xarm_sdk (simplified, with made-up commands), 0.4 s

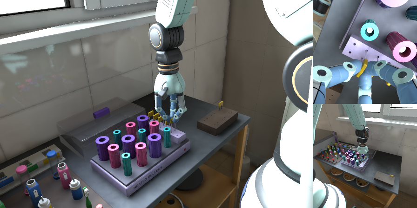R 368 -41 876, -6 0 -100, 100 3 -6, 2, tips 0 -13 147, 6 4 146, -6 4 145. Base. Camera -95 445 1272, 66 -60 -46, -69 -72 -5
arm.set_servo_cartesian([367.6, -40.6, 875.6, -176.6, -0.2, 91.7])
arm.set_gripper_position(13)
arm.move_thumb(0.0, -12.7, 147.0)
arm.move_index(6.3, 3.7, 145.7)
arm.move_middle(-6.2, 3.7, 145.0)
base.move(0.0, 0.0, 0.0)

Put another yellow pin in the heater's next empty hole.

arm.set_servo_cartesian([367.7, -40.7, 866.0, -176.7, -0.2, 91.7])
arm.set_gripper_position(0)
arm.move_thumb(1.0, -2.7, 142.0)
arm.move_index(1.3, -2.3, 141.7)
arm.move_middle(-2.2, -2.2, 141.0)
base.move(0.1, 0.0, 0.0)
